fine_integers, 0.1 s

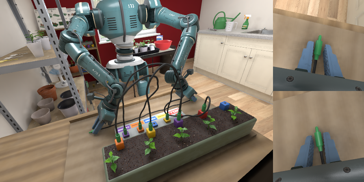R 547 -243 28, 7 -63 -77, -99 -11 0, 20. L 492 275 28, -7 64 -76, 99 10 -1, 20. Base. Camera 984 -129 440, -84 17 -51, 24 97 -9
54683,-24319,2833,19355,-17304,6949,1982,49163,27503,2803,-17074,-18872,-6185,1982,0,0,0

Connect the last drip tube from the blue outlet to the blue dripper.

54698,-24317,2848,19378,-17276,6834,0,49169,27481,2810,-17079,-18872,-6185,0,16,0,0
